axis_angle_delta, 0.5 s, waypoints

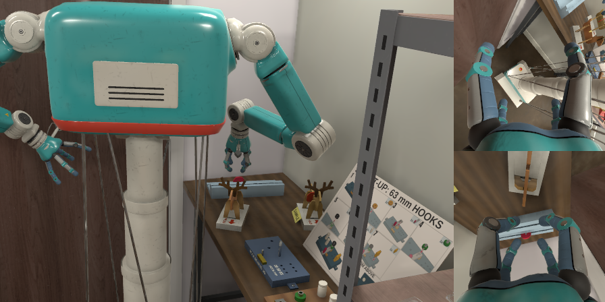R 293 -278 942, 24 1 -97, 75 64 19, 44, tips 0 -29 123, 29 0 123, 0 29 123, -30 0 123. L 253 267 944, 23 -68 -70, 25 -66 71, 126, tips 0 73 123, 73 0 123, 0 -73 123, -73 0 123. Base. Camera -1165 -149 1519, 94 -6 -34, -5 -100 4

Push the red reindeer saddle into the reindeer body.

right position: 16.8 -2.7 -7.9; rotation: -0.17 0.47 0.86 14.6; thumb: 0.0 0.0 0.0; index: 0.0 0.0 0.0; middle: 0.0 0.0 0.0; ring: 0.0 0.0 0.0
left position: 0.0 0.0 0.0; rotation: -0.02 1.00 -0.03 0.1
base: 0.0 0.0 0.0
